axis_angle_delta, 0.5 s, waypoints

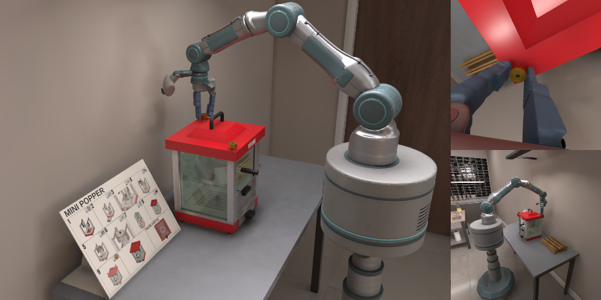R 709 85 364, 1 0 -100, 48 88 0, 28. Base. Camera -487 1380 959, 59 -71 -39, -77 -64 0

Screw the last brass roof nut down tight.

position: -0.1 0.0 -0.1; rotation: -0.01 0.31 0.95 1.0; gripper: 4.0
base: 0.0 0.0 0.0
